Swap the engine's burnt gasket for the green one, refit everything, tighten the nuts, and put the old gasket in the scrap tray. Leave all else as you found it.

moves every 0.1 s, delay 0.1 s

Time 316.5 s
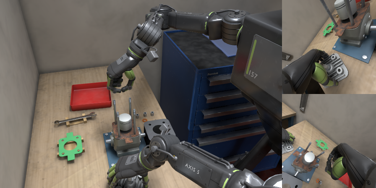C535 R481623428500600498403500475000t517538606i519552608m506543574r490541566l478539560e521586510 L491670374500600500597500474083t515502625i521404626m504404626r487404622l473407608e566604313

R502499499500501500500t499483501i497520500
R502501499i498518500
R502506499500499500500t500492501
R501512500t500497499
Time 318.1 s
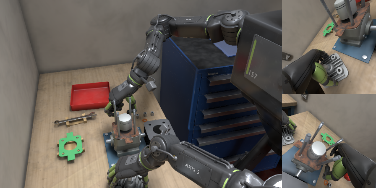C535 R481650428501600498403500475023t517521606i517574608m506544575r490541566l478539560e523596511 L491670374500600500597500474083t515502625i521404626m504404626r487404622l473407608e566604313

R502508500
R501506499
R501504499
hold
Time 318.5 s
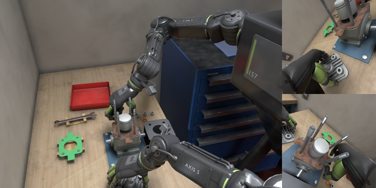C535 R481654428500600498403500475023t517521606i517574608m506544575r490541566l478539560e523597510 L491670374500600500597500474083t515502625i521404626m504404626r487404622l473407608e566604313

R502500500
hold
Lt498469499r501506501
Rt500501500i500498499
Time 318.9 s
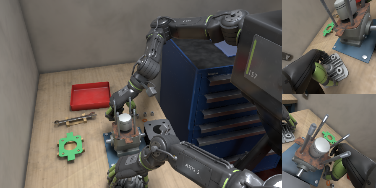C535 R481655428500600498403500475023t517521606i517574608m506544575r490541566l478539560e523598510 L491670374500600500597500474083t515502625i521404626m504404626r487404622l473407608e566604313

Rt500505500i500495499
hold
Ri501495500
Ri501496500
